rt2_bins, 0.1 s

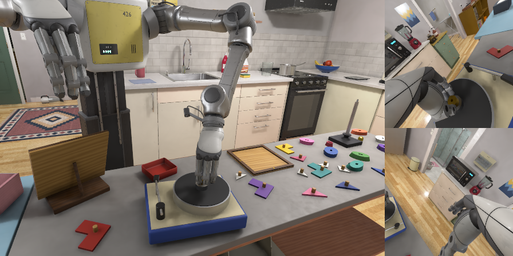R 608 -319 424, 0 0 -100, 100 0 0, 104, tips 9 -10 133, 25 112 135, 7 113 135, -11 113 131. L 654 -18 126, 0 -1 -100, -66 75 0, 18, tips 15 -30 134, 25 -66 135, 6 -63 135, -11 -59 132. Camera 1049 -419 504, -69 62 -37, 66 75 3

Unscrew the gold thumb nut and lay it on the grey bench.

0 128 128 128 128 128 128 0 128 128 128 128 128 128 128 128 128 128 128 128 128 128 128 127 129 171 247 128 128 128 128 128 128 128 128 128 128 128 128
